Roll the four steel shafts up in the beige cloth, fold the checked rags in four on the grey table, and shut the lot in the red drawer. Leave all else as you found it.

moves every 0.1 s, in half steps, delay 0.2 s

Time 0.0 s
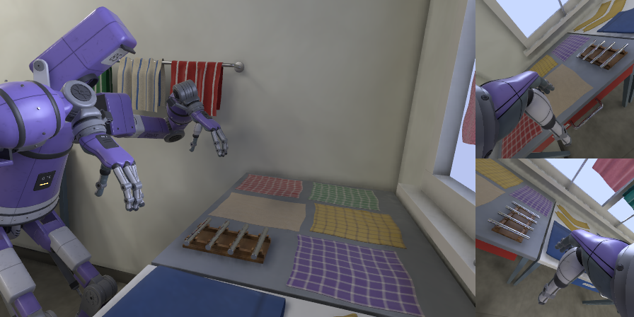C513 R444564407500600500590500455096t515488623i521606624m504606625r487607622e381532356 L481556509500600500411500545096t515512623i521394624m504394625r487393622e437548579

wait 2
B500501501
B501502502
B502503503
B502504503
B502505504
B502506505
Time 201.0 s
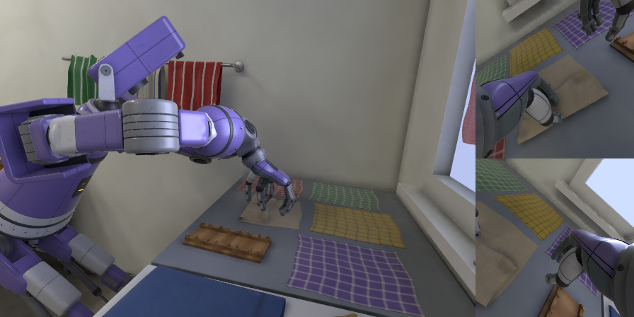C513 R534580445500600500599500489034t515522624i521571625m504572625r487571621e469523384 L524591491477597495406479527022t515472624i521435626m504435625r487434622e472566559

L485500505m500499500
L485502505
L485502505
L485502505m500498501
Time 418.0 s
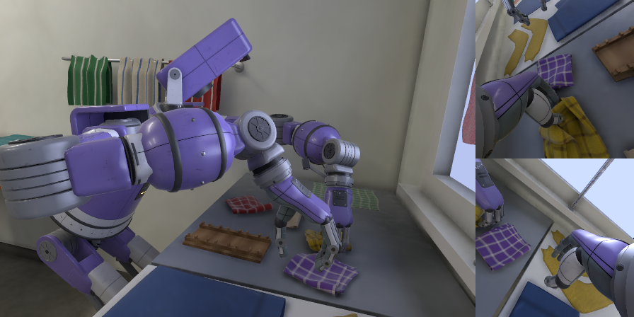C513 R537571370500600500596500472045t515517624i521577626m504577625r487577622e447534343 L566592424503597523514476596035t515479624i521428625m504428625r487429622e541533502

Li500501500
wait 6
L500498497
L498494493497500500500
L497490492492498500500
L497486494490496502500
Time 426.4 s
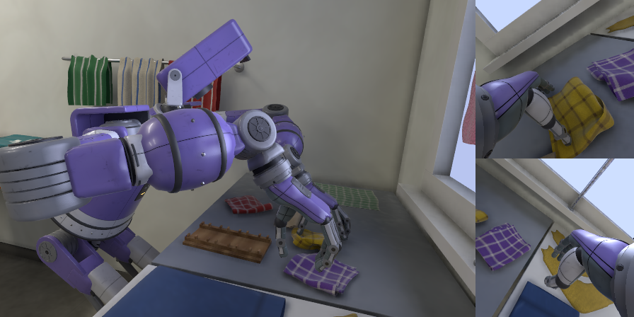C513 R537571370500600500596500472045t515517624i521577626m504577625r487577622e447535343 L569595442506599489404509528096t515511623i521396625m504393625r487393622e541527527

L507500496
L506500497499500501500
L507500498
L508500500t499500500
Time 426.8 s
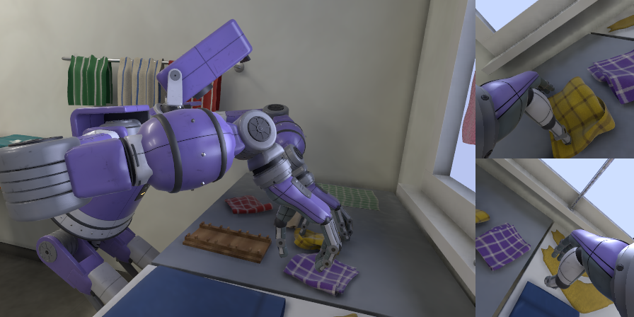C513 R537571370500600500596500472045t515517624i521577626m504577625r487577622e447535343 L570595441505599490404507528096t515511623i521396625m504393625r487393622e541527526

L507502498501500501500t500501500
L507500498
L506500497t500501500
L507500498
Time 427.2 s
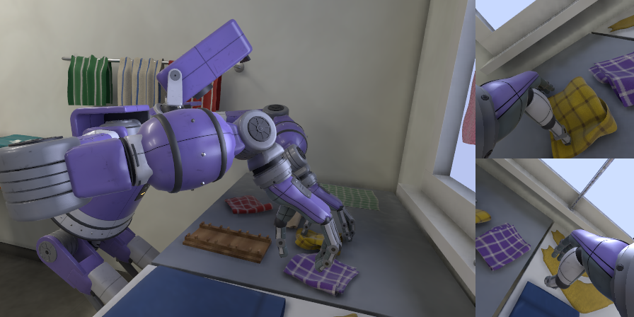C513 R537571370500600500596500472045t515517624i521577626m504577625r487577622e447535343 L571595441504599490404506528096t515512623i521396625m504393625r487393622e541527525

L507500498
L507500498
L506500497
L507500498500500503500
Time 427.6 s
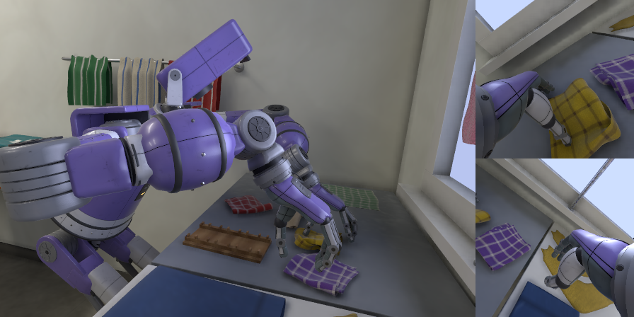C513 R537571370500600500596500472045t515517624i521577626m504577625r487577622e447535343 L573595440504599490404506528096t515512623i521396625m504393625r487393622e541527525

L507500498
L507500498
hold
hold
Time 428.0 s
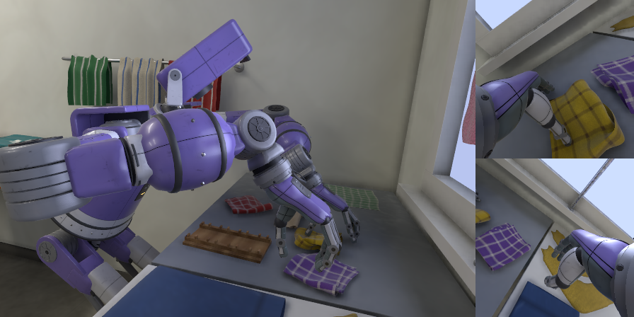C513 R537571370500600500596500472045t515517624i521577626m504577625r487577622e447535343 L574595440502599490404505528096t515512623i521396625m504393625r487393622e541527525

hold
L500496500t500493502i500506501m500506500r500506500
L499492499t500487502i500511501m500512500r500511500e499488496
L497486497t500486501i500510500m500512500r500512500
L494480494503500500500i500506499m500512500r500512500
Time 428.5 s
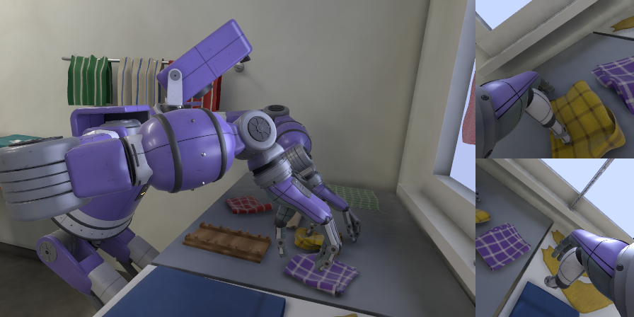C513 R537571370500600500596500472045t515517624i521577626m504577625r487577622e447534343 L574594440502599490404505528090t515506624i521403627m504399625r487399622e541526524

L491472492504500501500i500506499m500505500r500505500
L488466489i500503500m500505500r500505500
L483468480503500503500t500498498i500503500m500503500
L477476472503500503500t500499500i500504500m500505500
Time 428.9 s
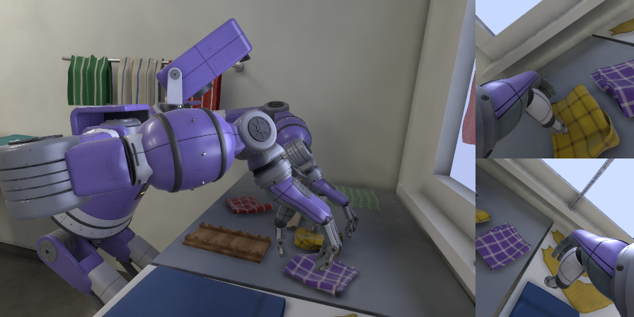C513 R537571369500600500596500472045t515517624i521577626m504577625r487577622e447534343 L572589438502600492404504528070t515496625i521412626m504410625r487409622e541523523

L474480466503500503500i500501500m500501500
L471486467503500503500t500495500i500502500m500501500e498482465
L473490465503500503500t501486499i500505500m500503499
L473498465503500503500t500502500i500499500m500499500
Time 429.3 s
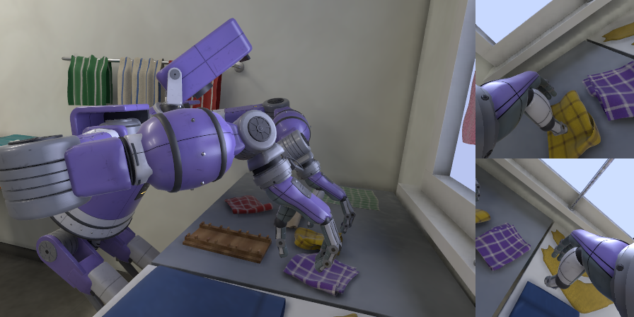C513 R537571370500600500596500472045t515517624i521577626m504577625r487577622e447534343 L567584432500600494404502528065t515494625i521414626m504413625r487412622e540520517

L478512473t500504500
L486524480
L488530486
L491530489
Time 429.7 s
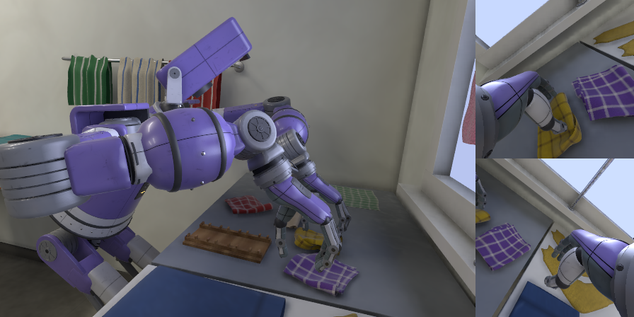C513 R537571370500600500596500472045t515517624i521577626m504577625r487577622e447534343 L563586427499600495404500528065t515493625i521413626m504413625r487412622e540520510

L493526490
L496522490
L496520493
L497518494e500504489
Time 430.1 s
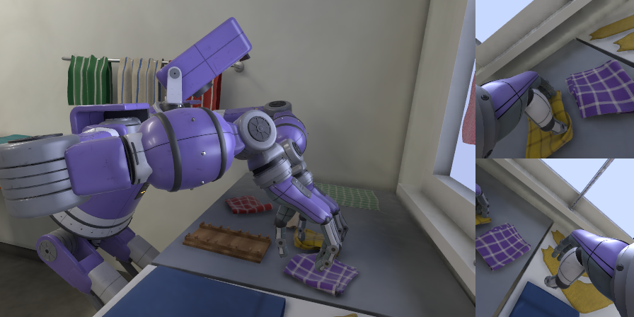C513 R537571370500600500596500472045t515517624i521577626m504577625r487577622e447534343 L561592425499600495404500528066t515493625i521413626m504412625r487412622e541524507

L497514494
L499510496
L499508499t500501500
L499508499
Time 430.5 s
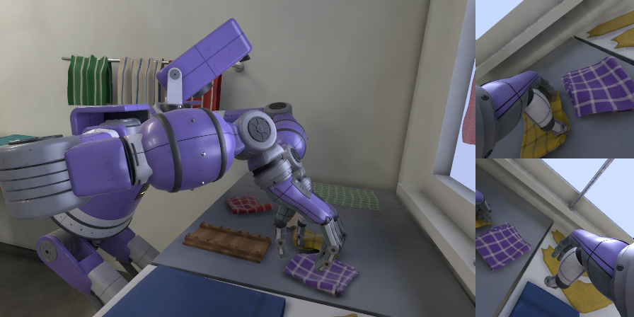C513 R537571369500600500596500472045t515517624i521577626m504577625r487577622e447534343 L561594423499600495404500528066t515493625i521413626m504412625r487412622e541525506

hold
Lt500501499
Lr500502500
Lt500495500i500503500m500502500r500506500
Lt500493500i500504500m500503500r500507500
Lt500495500i500503500
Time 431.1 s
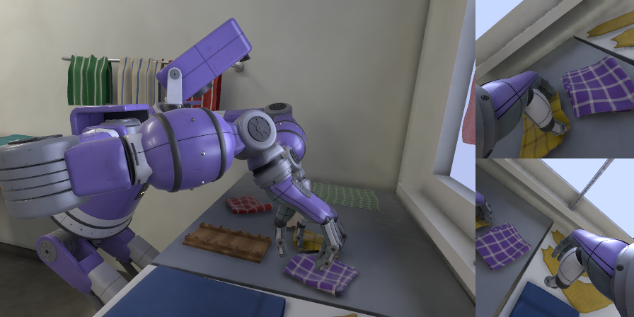C513 R537571370500600500596500472045t515517624i521577626m504577625r487577622e447534343 L561595423500600495404501528066t515494624i521413626m504413625r487413622e541525505

Lt500498500i500502500m500503500r500504500
Li500502500m500503501r500504500
Lm500502501r500503500
L500498503t500506501i500495501m500495501r500495501
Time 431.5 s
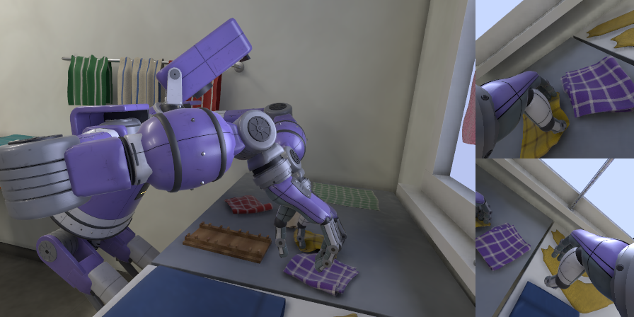C513 R537571370500600500596500472045t515517624i521577626m504577625r487577622e447534343 L561595423500600495404501528057t515489624i521416626m504416625r488420622e541525505

L501492504t500516501i500487501m500485501r500486500
L503482506501500501500t500516500i500485500m500480500r500481500
L506470508t500515498i500486498m500483499r500484499
L512462517503500500500m500492499r500489499
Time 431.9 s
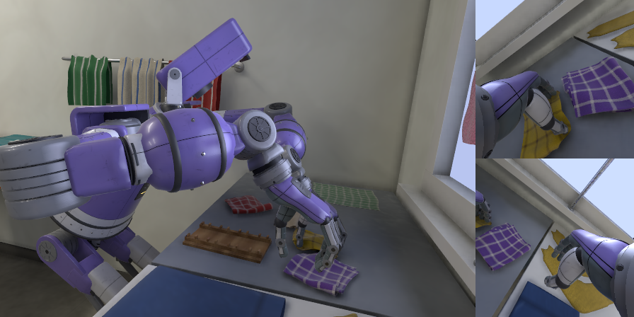C513 R537571370500600500596500472045t515517624i521577626m504577625r487577622e447534343 L561593424499600495404500528084t515502625i521404627m504403626r487407622e541524506

L517462531r500493499
L528468549503500500500r500496500e497476547
L536476563503500500500e495478559
L542482571
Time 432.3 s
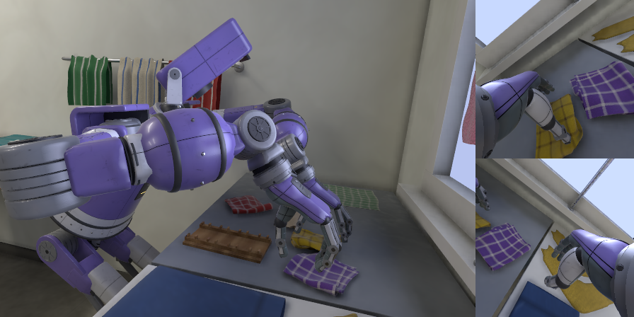C513 R537571369500600500596500472045t515517624i521577626m504577625r487577622e447534343 L564586430499600497404500528096t515510624i521396625m504395625r487395621e540520512

L544482578503500500500
L545480583
L545482580504500499500e486492570
L545486580e484494563
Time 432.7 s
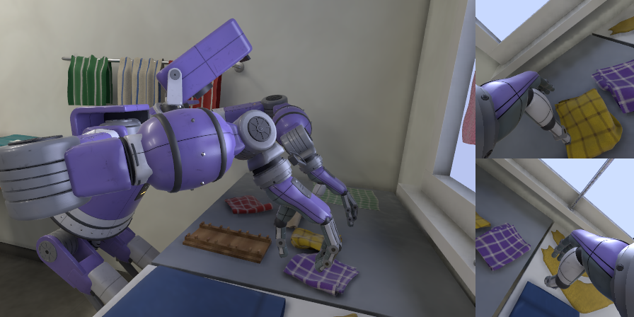C513 R537571370500600500596500472045t515517624i521577626m504577625r487577622e447534343 L573582445499600498404500528096t515510624i521396625m504395625r487395622e539518527

L542492580e483500561
L541498584e481508563
L540502583e478510563
L540504583500502500500e478512557
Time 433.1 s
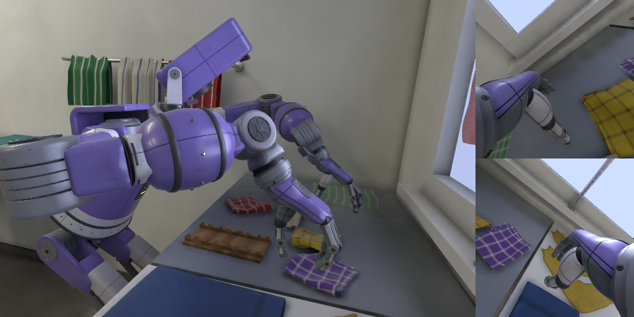C513 R537571370500600500596500472045t515517624i521577626m504577625r487577622e447534343 L582580462500600500404500528096t515510624i521396625m504395625r487395622e535518541

L540506583e477516556
L541506584e477514550
L542508586e475516549
L542506586e478512540
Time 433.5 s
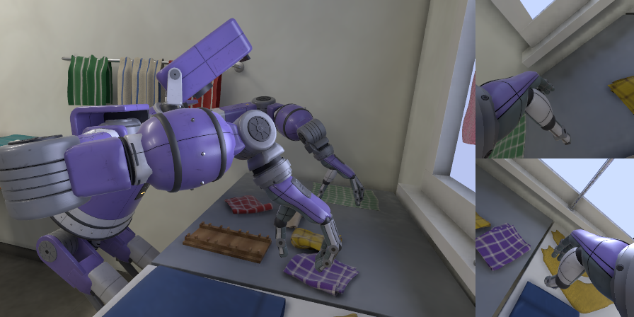C513 R537571370500600500596500472045t515517624i521577626m504577625r487577622e447534343 L591581479500600500404500529096t515510624i521396625m504395625r487395622e531521552

L540506583
L540506583
L540508586500502500500
L538512579
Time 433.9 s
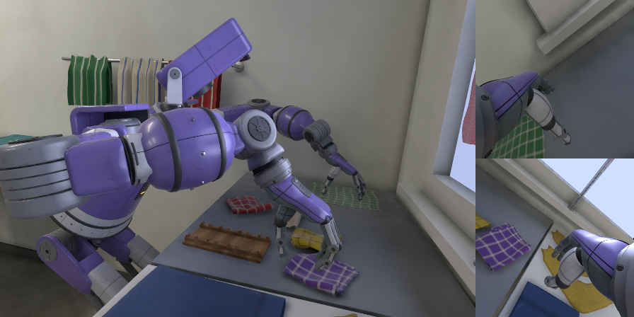C513 R537571370500600500596500472045t515517624i521577626m504577625r487577622e447534343 L599582497500600500404500529096t515510624i521396625m504395625r487395622e526524560

L534514572
L526520559e495510511
L525522552e496506507
L519522538
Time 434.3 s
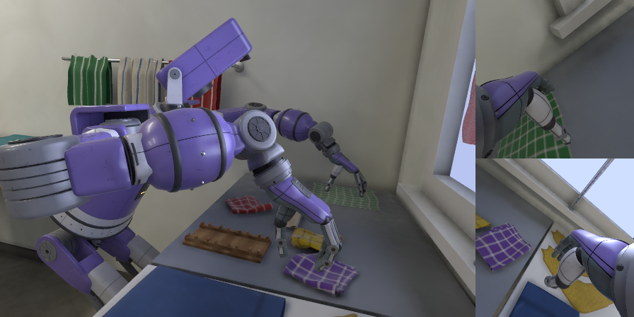C513 R537571370500600500596500472045t515517624i521577626m504577625r487577622e447534343 L606585512500600500405500530096t515510624i521396625m504395625r487395622e524528564

L515518531
L509512520
L506508514
hold
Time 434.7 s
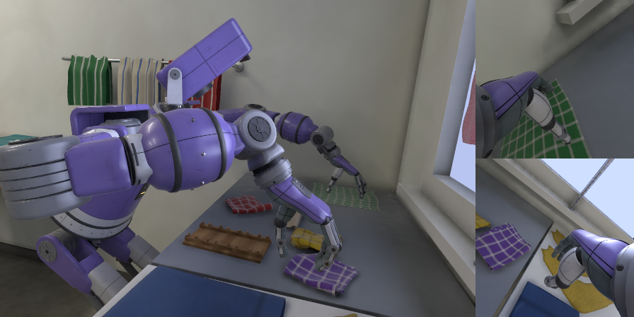C513 R537571370500600500596500472045t515517624i521577626m504577625r487577622e447534343 L610589518500600500405500530096t515510624i521396625m504395625r487395622e524529565

hold
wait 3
L500502500
L500506500
L499510499
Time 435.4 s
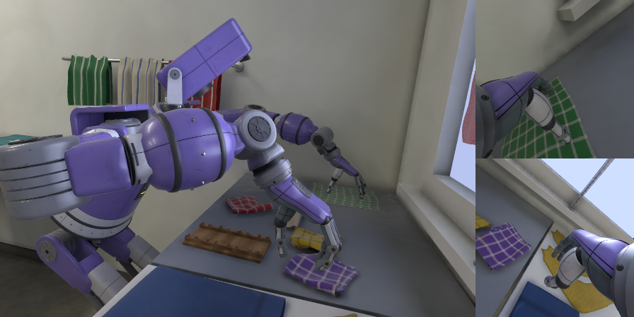C513 R537571370500600500596500472045t515517624i521577626m504577625r487577622e447534343 L610590519500600500405500530096t515510624i521396625m504395625r487395622e524529565

L500512497
L500516497
L499518499
L497518497
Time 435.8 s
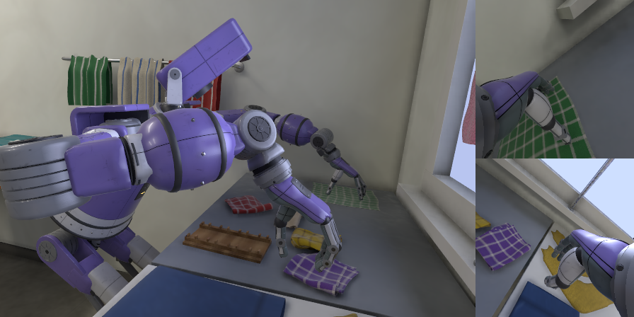C513 R537571370500600500596500472045t515517624i521577626m504577625r487577622e447534343 L610591519500600500405500530096t515510624i521396625m504395625r487395622e524530565

L500514497
L500512497
L500510500
L499508499
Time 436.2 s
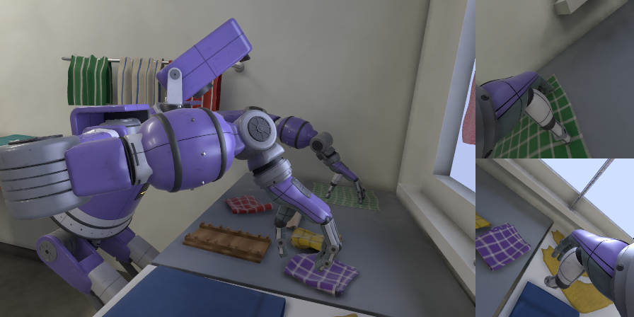C513 R537571370500600500596500472045t515517624i521577626m504577625r487577622e447534343 L610595518500600500405500530096t515510624i521396625m504395625r487395622e524532564

Lm500501500
hold
hold
L500504497m501501501
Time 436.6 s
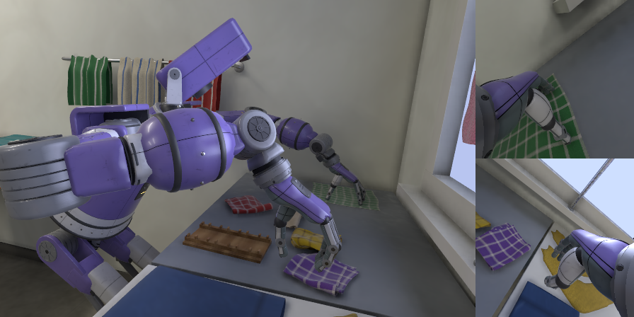C513 R537571370500600500596500472045t515517624i521577626m504577625r487577622e447534343 L610596518501600500405501530096t515510623i521396625m503395625r487395622e524532564

L501504493
L501504487
L504504482
L504504473
L505504469501498501500
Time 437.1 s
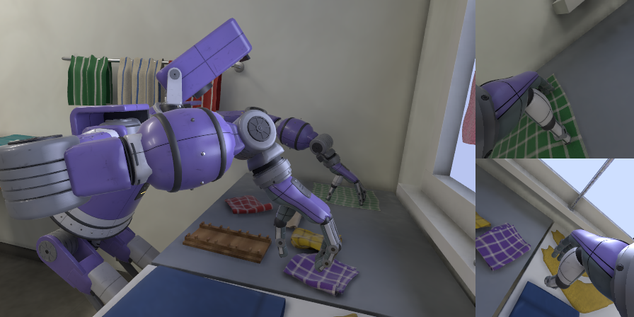C513 R537571370500600500596500472045t515517624i521577626m504577625r487577622e447534343 L610596516501600499404501530096t515510623i521396625m504395625r487395622e525532563

L505506460
L505504455e521492470
L501504448500498503500e518488470
L496504446
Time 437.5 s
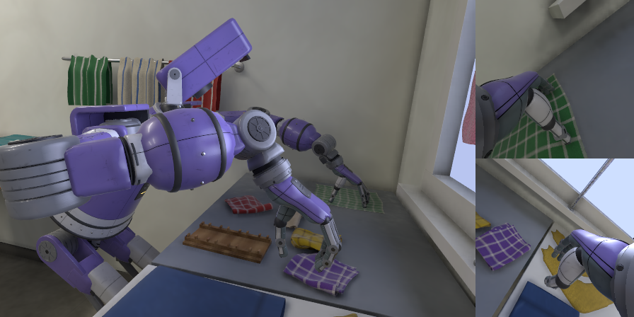C513 R537571370500600500596500472045t515517624i521577626m504577625r487577622e447534343 L611596509501600500404501529096t515510623i521396625m504396625r487395622e528531559

L492504445
L488504444
L486506445
L484504445500498503500m501501500
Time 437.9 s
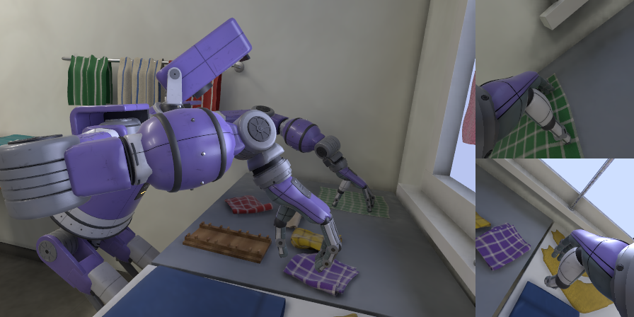C513 R537571370500600500596500472045t515517624i521577626m504577625r487577622e447534343 L611596499501600500404501528096t515510623i521396625m504395625r487395622e532530553

L484504445
L485504447e514494471
L485504447500500500500e515490467
L484504445
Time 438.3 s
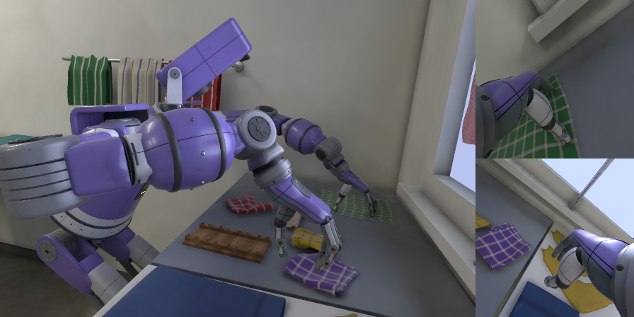C513 R537571370500600500596500472045t515517624i521577626m504577625r487577622e447534343 L608596488500600500404500527096t515510623i521396625m504395625r487395622e535529548

L484504445
L484504445
L485504444
L484504445m500501501
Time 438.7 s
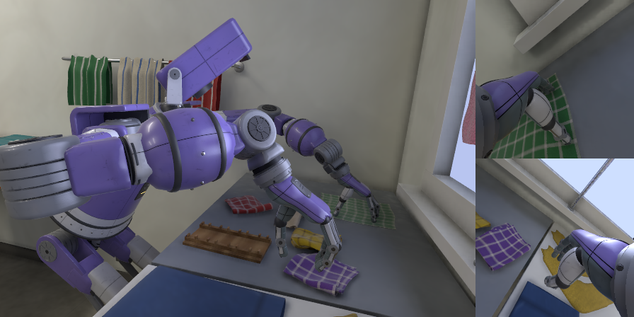C513 R537571370500600500596500472045t515517624i521577626m504577625r487577622e447534343 L604596477501600500404501526096t515511623i521396625m505396625r487395622e537528542

L484504445
L484504445e511494460
L485504449
L485504452
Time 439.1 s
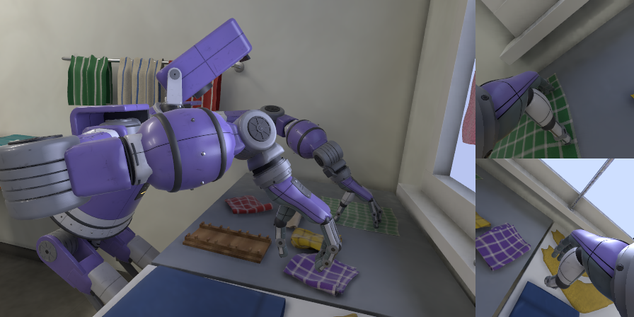C513 R537571370500600500596500472045t515517624i521577626m504577625r487577622e447534343 L601596466501600500404501526096t515511623i521396625m504395625r487395622e539528534

L488504458t501499500
L489504462
L492504470
L493504476m500502500
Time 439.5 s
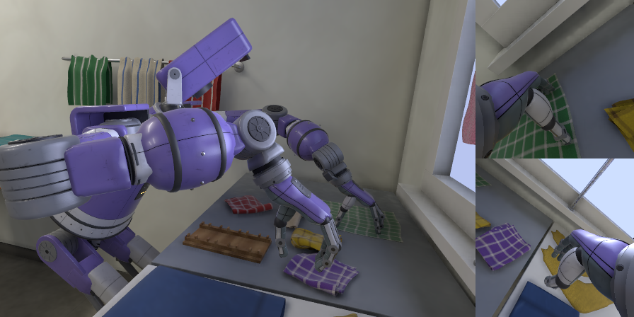C513 R537571370500600500596500472045t515517624i521577626m504577625r487577622e447534343 L599596457501600500404501526096t515510623i521396625m504395626r487395622e541528528

L494504486
L496504490t500500499
L497504494
Lt500499500
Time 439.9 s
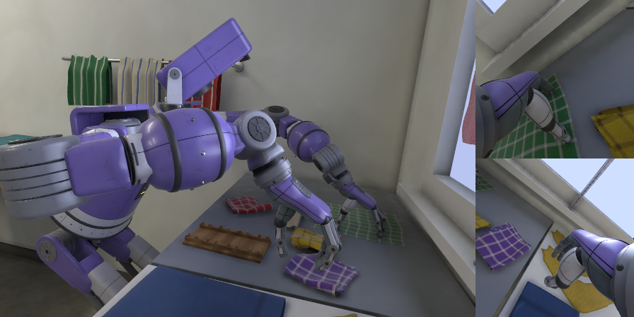C513 R537571370500600500596500472045t515517624i521577626m504577625r487577622e447534343 L597596452501600500404501527096t515510623i521396625m504396625r487395622e541528525

Lt500500501
hold
Lm501500500
Lt500501500
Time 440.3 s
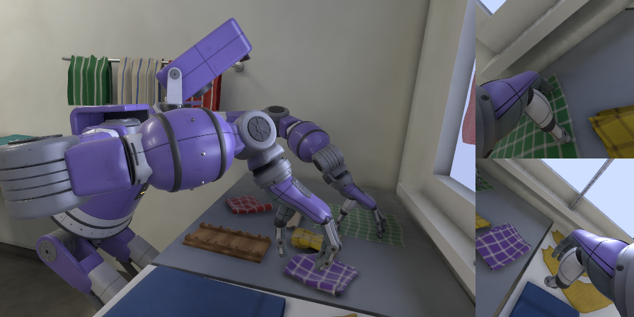C513 R537571370500600500596500472045t515517624i521577626m504577625r487577622e447534343 L597596452501600500404501527096t515510623i521396625m504396625r487395622e541528525

Lt500494501i500506501m501504500r500503500
R503500503 L500500503t500488501i500511501m500510500r500509500
R506500506 L500492503t500486500i500513500m500513500r500512500
R510500510 L501482504t500488500i500511500m500513500r500512500
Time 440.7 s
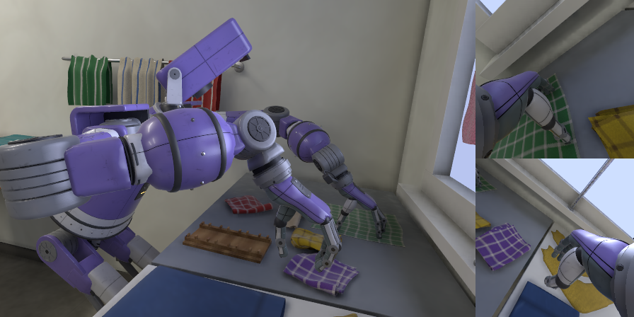C513 R537571370500600500596500472045t515517624i521577626m504577625r487577622e447534343 L597595452501600500404500527089t515506624i521402626m504400625r487399622e541528525

R514500517 L503472506500502500500t500489500i500510500m500512500r500512500
R522500527 L504468513t500487500i500512500m500512500r500512500e495476511
R529502536 L507468518500502500500t500498500i500499500m499500500r500507500e495478514
R535504547500502500500 L509476522500502500500t500487499i500505500m500503500r500506500
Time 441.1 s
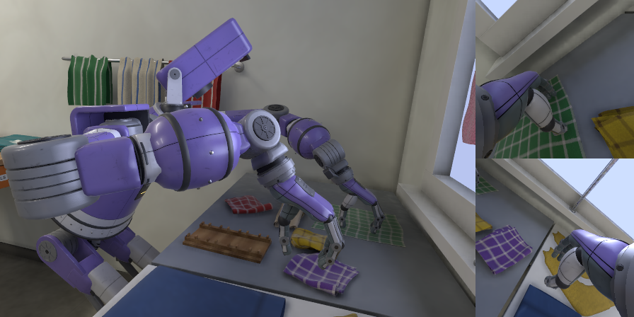C513 R540571373500600500596500472045t515517624i521577626m504577625r487577622e451534343 L597591453500600500404500527057t515489624i521417626m504417625r487415622e541526526

R538504556 L509486525t500499500m500503500r500502500
R544502564 L510490530500502500500t500497500i500504500r500504500
R544504567 L510492532t500501500i500503499m500505500
R545504569499502499500 L512492537500502500500t500490499i500506499m500502500
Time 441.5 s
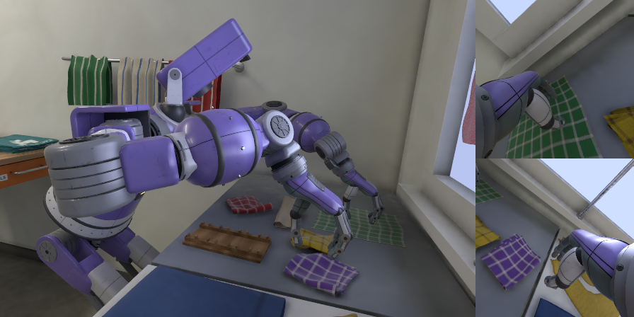C513 R548571384499600500596501471045t515517624i521577626m504577625r487577622e464533346 L599587458500600500404500529048t515484624i521421626m504420625r488420622e540524531

R544504567 L512492537t500499500i500501500m500502500
R545504569501502499500e569490536 L512492537500502500500t500494500i500503500m500502500
R545506569 L513490535t500505500i501498500m500501500
R545504569500502500500 L513492535500502500500t500504500
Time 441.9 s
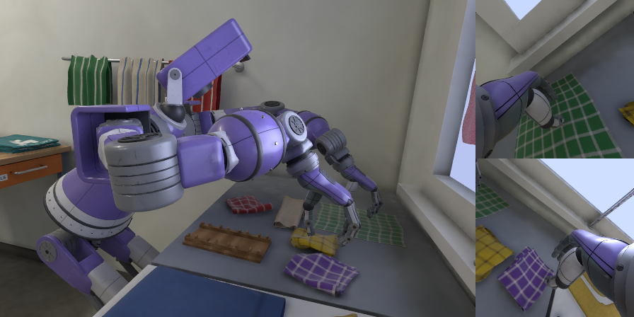C513 R557572398500600500595500470045t515517624i521577626m504577625r487577622e479532352 L602585466500600500405500530041t515479624i520425625m504423625r488422622e538524536

R545506569 L512496537i500498500
R545504569499502499500 L512496537500502500500
R545508566 L512496537
R545510566501502499500 L513498535500502500500
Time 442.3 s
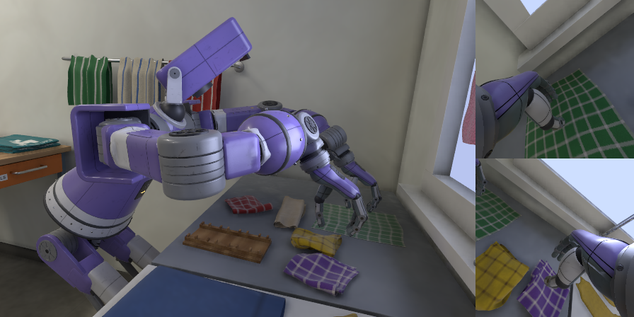C513 R567573412499600500595500469045t515517624i521577626m504577625r487577622e493531362 L604584473501600500405501531045t515483624i521423625m504424625r488422622e537524541

R548514566 L515500537500502500500e493500519
R548514566500502500500 L513500535500504500500e493496519
R546514564499502499500 L512500537
R548514566499504499500 L513500538500502500500
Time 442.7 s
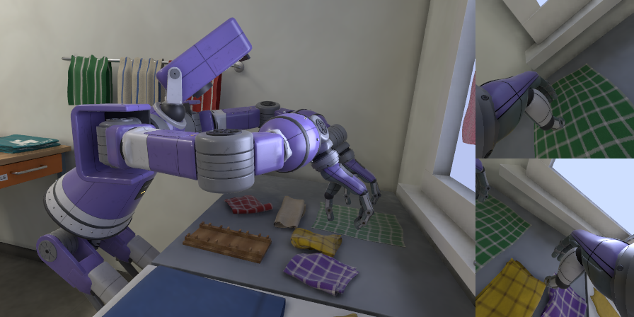C513 R576576425499600500595501467045t515517624i521577626m504577625r487577622e505533375 L607584480500600500406501533045t515483624i521423625m504424625r488422622e535524545

R546516564 L513504538
R546516564501502499500 L513504535500502500500
R546514564 L512504534
R542516560500502497500 L510504532500502500500
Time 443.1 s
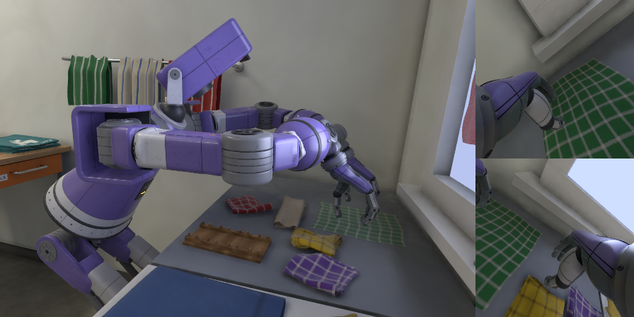C513 R586579439499600500594501465045t515517624i521577626m504577625r487577622e513534390 L610584488500600500406501534045t515483624i521423625m504424625r488422622e534526549

R539520557 L510506532
R533526549 L510510530500502500500
R526526539 L510512527
R519524529 L509510520
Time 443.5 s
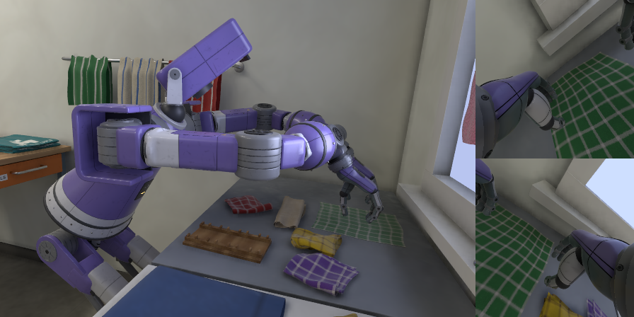C513 R594583450500600500594500465045t515517624i521577626m504577625r487577622e518536404 L612585495500600500406501535045t515483624i521423625m504424625r488422622e532528552

R513518521 L506508514
R509516514500500500500 L503506508
R506510511 L503504506
hold
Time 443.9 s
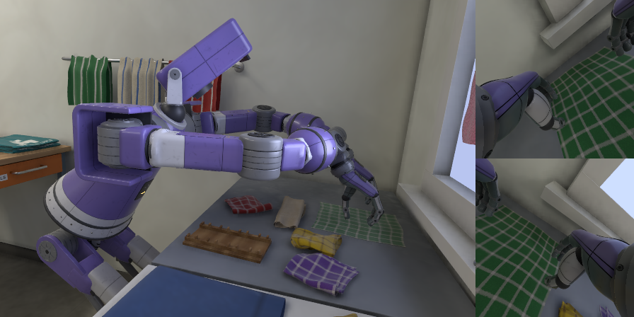C513 R597587455500600500594500465045t515517624i521577626m504577625r487577622e519538411 L614587498500600500407501536045t515483624i521423625m504424625r488422622e532529553

hold
hold
R501502499 L500504500
R501506499 L501506499
R501512499500502500500 L503510497
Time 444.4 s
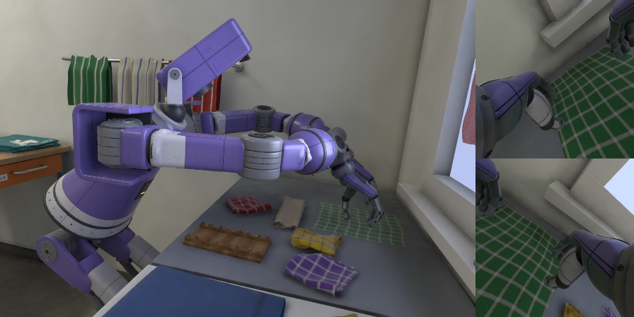C513 R598588456500600500594500465045t515517624i521577626m504577625r487577622e519538412 L614587498501600500407501535045t515483624i521423625m504424625r488422622e532529553

R501514496 L506514497500502500500
R501518496 L506518497
R503520497 L504522496e507504490
R501520499 L503520497
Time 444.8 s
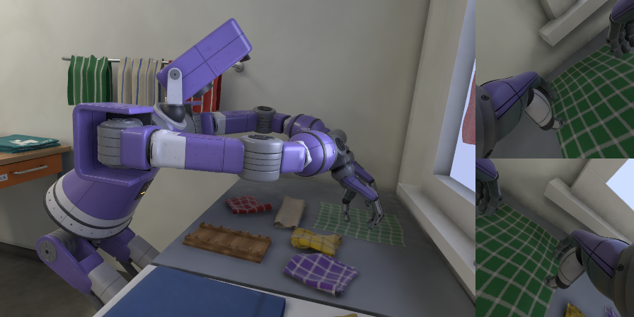C513 R598590455500600500593500464045t515517624i521577626m504577625r487577622e519540412 L615590498501600500407501536045t515483624i521423625m504424625r488422622e533531551

R500518500 L501516499500500500500
R500516500 L499516501
R500514500 L499514501
R500510500 L501510501
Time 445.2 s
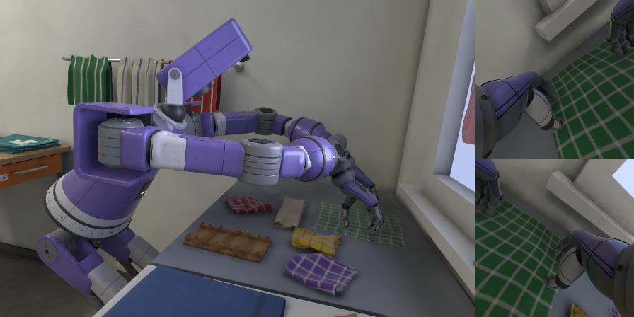C513 R598594455500600500593500464045t515517624i521577626m504577625r487577622e519542412 L615594497500600500407500536045t515483624i521423625m504424625r488422622e533532550

R500508500 L500508500
R500506500 L500506500
L500506500
R500506500
